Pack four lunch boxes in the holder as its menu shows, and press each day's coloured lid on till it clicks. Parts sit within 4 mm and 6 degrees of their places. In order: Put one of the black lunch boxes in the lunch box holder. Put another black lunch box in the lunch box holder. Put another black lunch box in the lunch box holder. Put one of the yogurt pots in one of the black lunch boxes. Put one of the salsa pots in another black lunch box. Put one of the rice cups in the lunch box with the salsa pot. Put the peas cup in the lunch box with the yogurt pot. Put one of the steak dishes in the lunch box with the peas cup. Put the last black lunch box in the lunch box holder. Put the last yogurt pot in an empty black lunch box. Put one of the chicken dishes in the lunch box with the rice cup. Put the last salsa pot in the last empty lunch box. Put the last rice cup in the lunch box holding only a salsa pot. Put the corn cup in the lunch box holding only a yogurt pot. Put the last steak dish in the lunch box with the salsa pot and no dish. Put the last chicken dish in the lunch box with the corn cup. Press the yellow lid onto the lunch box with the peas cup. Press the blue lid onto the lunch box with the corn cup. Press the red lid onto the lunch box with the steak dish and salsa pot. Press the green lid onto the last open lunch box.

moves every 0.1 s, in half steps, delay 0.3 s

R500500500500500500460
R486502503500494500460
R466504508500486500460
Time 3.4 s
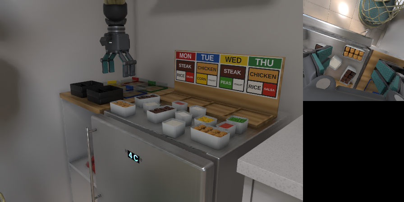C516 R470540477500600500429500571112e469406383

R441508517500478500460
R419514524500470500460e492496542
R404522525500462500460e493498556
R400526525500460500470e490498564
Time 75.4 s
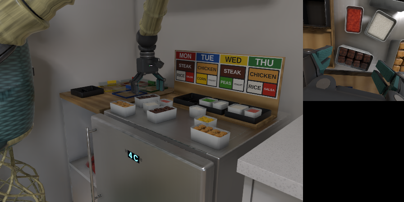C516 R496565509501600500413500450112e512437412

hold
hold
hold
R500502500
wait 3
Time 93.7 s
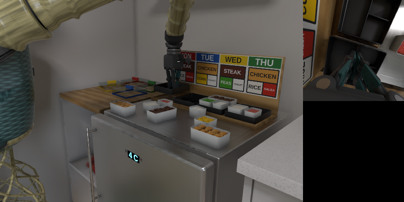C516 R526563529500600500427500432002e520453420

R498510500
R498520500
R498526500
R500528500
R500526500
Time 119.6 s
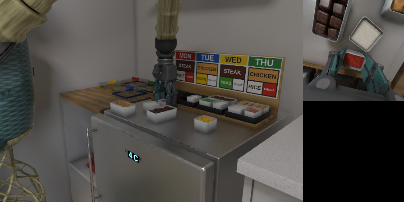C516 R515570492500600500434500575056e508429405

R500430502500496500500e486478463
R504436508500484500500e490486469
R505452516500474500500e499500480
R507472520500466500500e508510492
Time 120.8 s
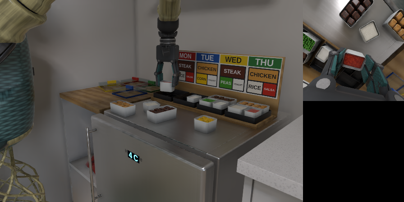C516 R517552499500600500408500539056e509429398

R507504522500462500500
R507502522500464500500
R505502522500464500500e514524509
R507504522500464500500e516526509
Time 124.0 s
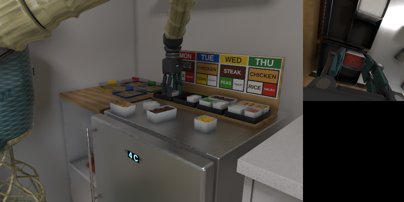C516 R524567519500600500426500432056e521452413

R500504500500500500510
hold
hold
hold
hold
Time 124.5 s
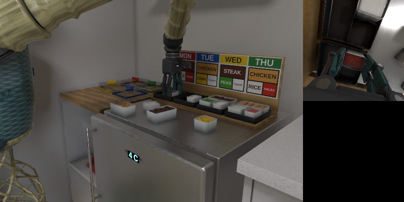C516 R524567519500600500426500432056e521453412

hold
R498478500
R496456498
R487442481500506498500
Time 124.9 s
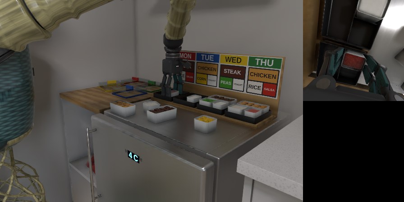C516 R524567519500600500426500432066e521453413

R474446459500512500500e489462451
R461466438500516500500e492468435
R450490421500522500500e492472431
R447506415500524502500
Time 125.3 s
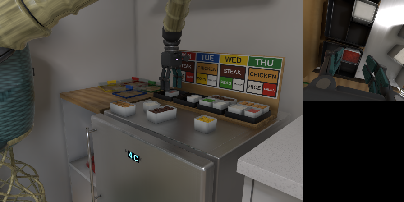C516 R522558516500600500424500434066e519448410

R446510417500524502500
R450514421498522500500e489482443
R454518427498520500500
R463520440498516502500
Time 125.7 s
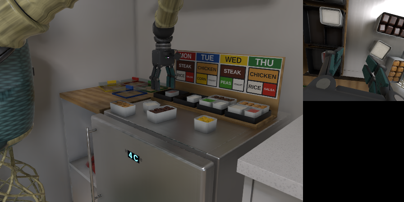C516 R512556500500600501415501447066e517442395

R472516456500514502500
R482512471
R487508483498504500500
R494504492498502500500
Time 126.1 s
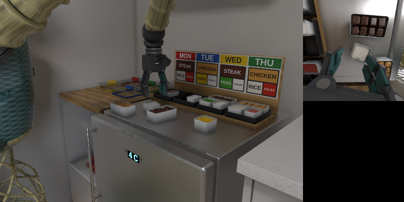C516 R503559487501600500409501458066e515438385

R498502498
hold
hold
hold
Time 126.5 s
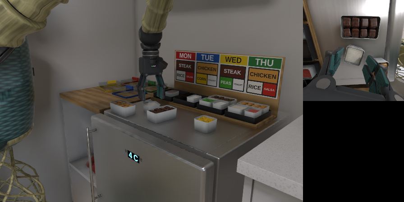C516 R500561482500600500407500463066e514438382

R500508500500502500500e506510498
R500516500
R500528498
R500534500
R500530502
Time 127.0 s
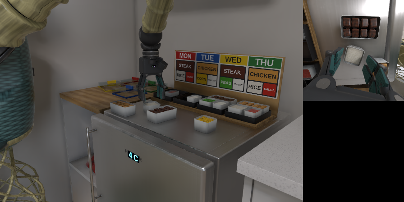C516 R500562482500600500407500463066e514438382

R500518502
R500508500
R498502498
hold
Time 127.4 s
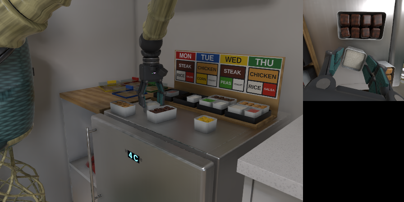C516 R501569482500600500407500464066e516441385

hold
R500500502500500500488
hold
hold
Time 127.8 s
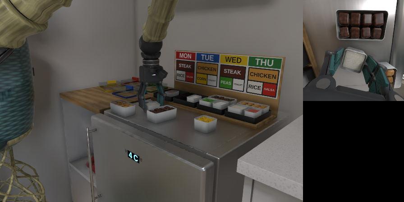C516 R500570482500600500407500464066e516441385

hold
hold
hold
hold
hold
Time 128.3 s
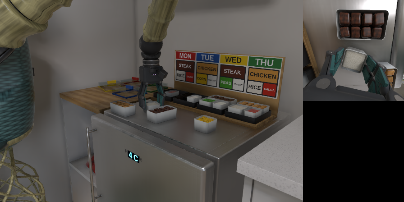C516 R501570482500600500407500464057e516441386

R503484516500496500500
R508468534500492500500e499496512
R515452557500488500500e499494524
R520444571500484500500e496492538
R522438581500482500500e495492546
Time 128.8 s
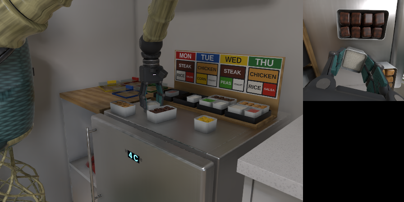C516 R501570482500600500407500463056e516441386

R521444585500480500500
R523456589500480500500
R525470592500480500500
R525488592500480498500e504520570
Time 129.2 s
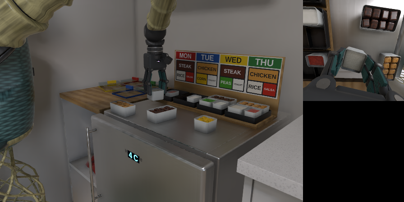C516 R505557497500600500412500453056e515439393

R523504585502480498500
R520512569502484500500
R515514553502488500500
R508514531
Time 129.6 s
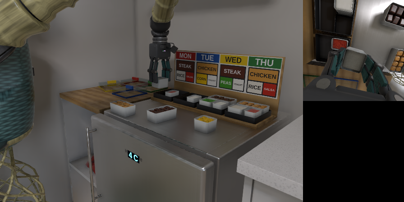C516 R510550514499600499419499441056e516441408

R503512516500496498500
R502508506
R500504502
R500502500502500500500
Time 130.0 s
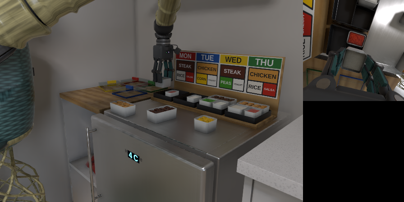C516 R514553528499600500426499433056e516446419

hold
hold
hold
R498504500
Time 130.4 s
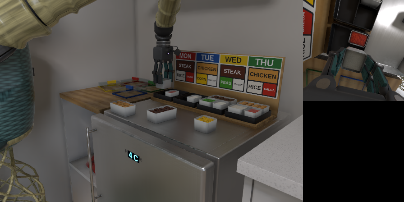C516 R514555529500600500427500432056e516446420

R500510500
R500524500e506516506
R500538500e507522510
R500544500e507522512
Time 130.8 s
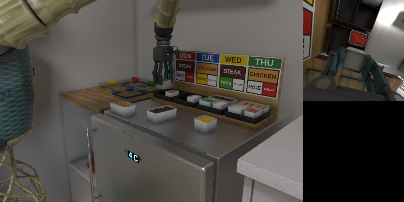C516 R514556529500600500427500432056e517446420

R498540500e505516512
R498530500e505516510
R498520500
R500510500
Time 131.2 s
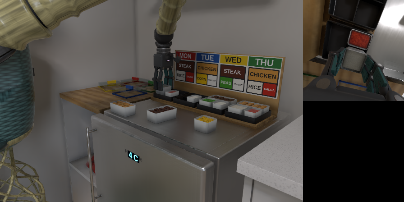C516 R514564529500600500427500432056e518450421

hold
hold
R500504500500500500510
hold
hold
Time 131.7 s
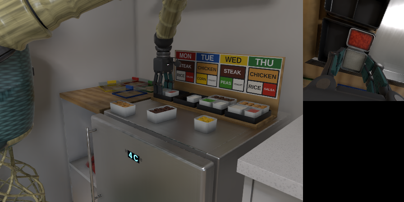C516 R514567529500600500427500432056e519452423

hold
hold
hold
R498478502
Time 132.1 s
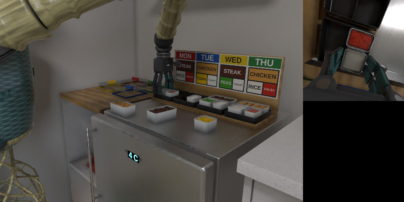C516 R514567529500600500427500432066e519453423

R500456496
R507444474e496472460
R517448447e502476434
R528468419e507484412
R533490402e509492402
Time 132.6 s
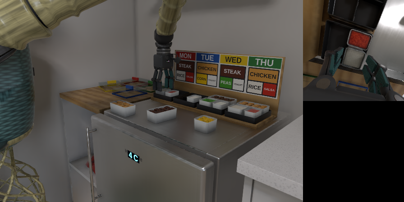C516 R514562528500600500427500432066e518450422

R536500396e510500398
R536502396e506504398
R536504396e502506398
R536502398e500510400
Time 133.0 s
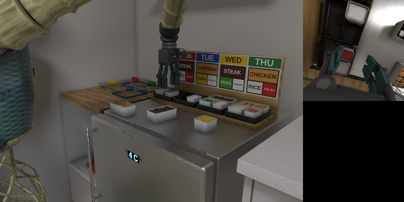C516 R520556513500600501427500432066e519446404

R534502398e496512400
R534504396e492514397
R536504396e488520397
R536506398e486524399
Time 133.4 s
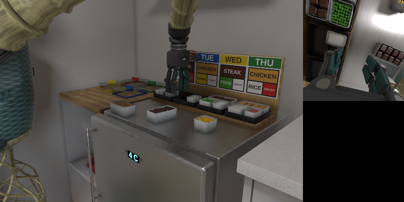C516 R528557488500600501427500432066e519448381

R534510398e481526403
R536510398e477530403
R533510404e477532411
R529510411e476532421
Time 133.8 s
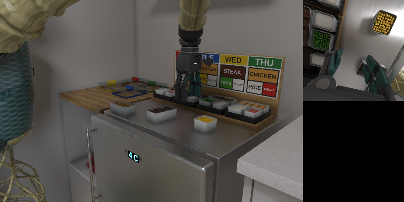C516 R535558465500600501427500432066e516452358

R524510429e479526437
R519508447e485522453
R512504467
R507504478
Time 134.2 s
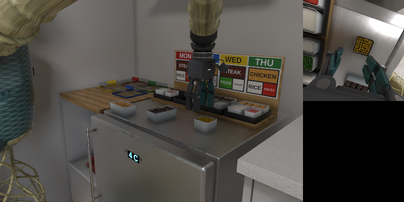C516 R542560445500600501427500432066e511459338

R503502490
R502500496
R500500500
hold
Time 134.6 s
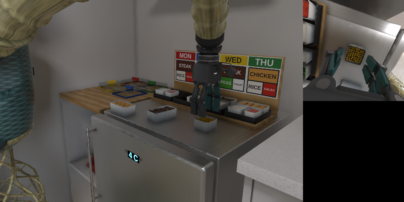C516 R545562438500600501427500432066e508463330

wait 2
R500506498
R500516496
R498528498
R498534500
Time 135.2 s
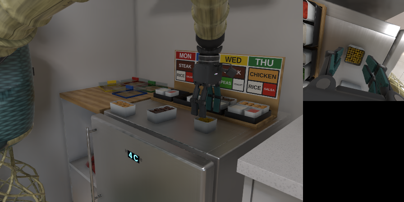C516 R545562437500600500427500432066e508463330

R498528500
R500520500
hold
hold
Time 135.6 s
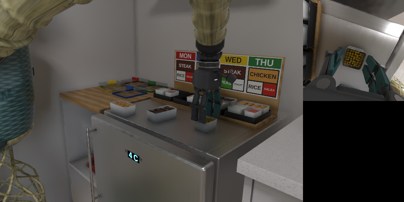C516 R545567437500600500427500432066e509464331

hold
R498500500500498500488
hold
hold
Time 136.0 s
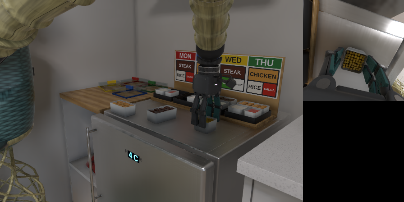C516 R545570437500600500427500432066e510465331

hold
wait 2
R497488520e505496512
R494474540e510484531
R491462562e515468551
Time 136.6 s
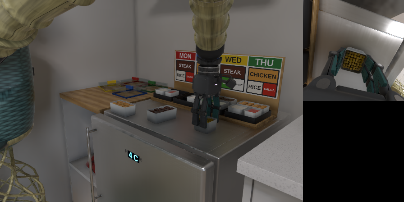C516 R545570437500600500427500431056e510465331

R488454577e518462569
R487452587e518460575
R487452589e516462577
R487454589e514464579
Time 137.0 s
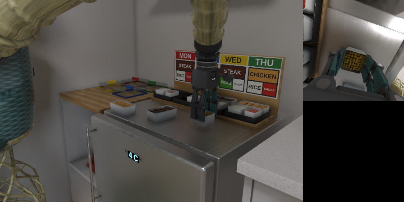C516 R544565444500600500427500431056e512462338

R487460589500502500500e512468579
R485466593e511472585
R487476595e511476587
R487488595e511484589
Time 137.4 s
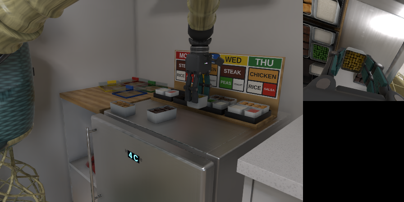C516 R541556463500600500427500431056e515453354

R487498597e511492593
R487506593e509496589
R487508583e508500581
R488510565e504502564
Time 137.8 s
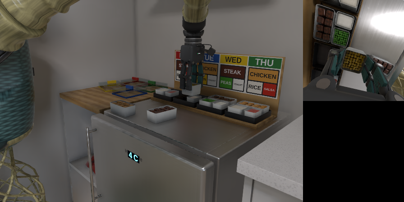C516 R539550481500600499427499432056e518448374

R491510550e503506548
R496510530
R499512516
R500508506
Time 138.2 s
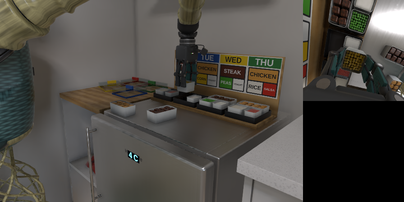C516 R536552501499600499427499432056e520448392

hold
R498500500
hold
hold
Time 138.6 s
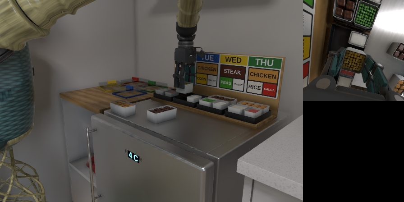C516 R536555506499600500427499432056e521449396

hold
R500504500
R500510502
R500524502
R500538500
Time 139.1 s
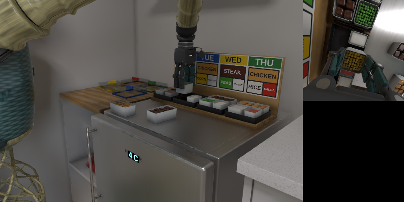C516 R536555506500600500427500432056e521449396

R500542500
R498538500e508520506
R498530500e508518504
R500520500e506514502
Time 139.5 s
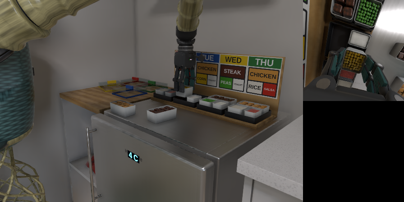C516 R536559506500600500427500432056e521451398

R500508500e502504502
hold
hold
R498502500500500500540
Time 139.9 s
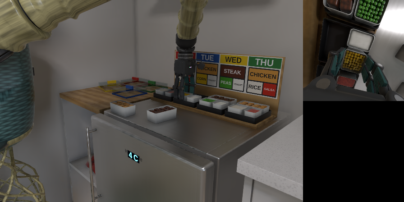C516 R536567506500600500427500432056e523454399

R498502500500500500540
R498502500500500498540
R500500500502500498540
R500498502500500500519
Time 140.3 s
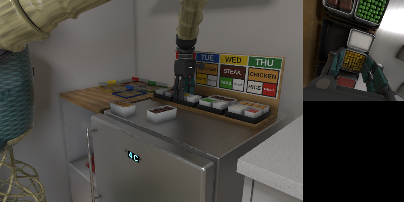C516 R536567506500600500427499432056e523454400

hold
R500500500500500500500
hold
hold
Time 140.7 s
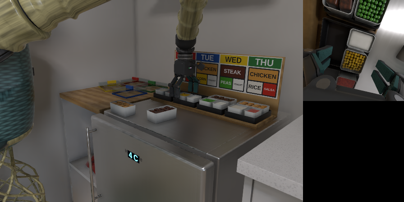C516 R536567506500600500427500432112e523454400

hold
R498500502
hold
hold
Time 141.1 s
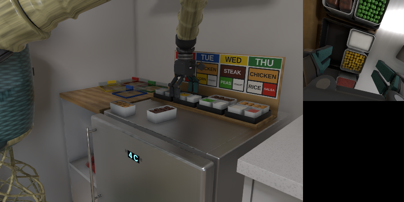C516 R536567506500600500427500432112e523454399

R485468475500502500500
R469442448500504500500e486464435
R452450423500506500500e485466415
R445484409500506500500e485478413
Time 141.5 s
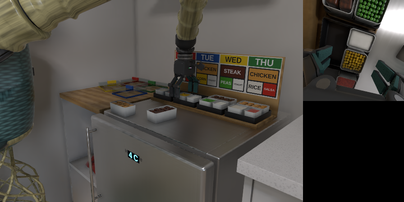C516 R536567506500600500427500432112e523454400

R443506403500506502500e485486409
R441512405500506502500e485494413
R443514409498506500500e486500421
R448518417498506500500e488504429
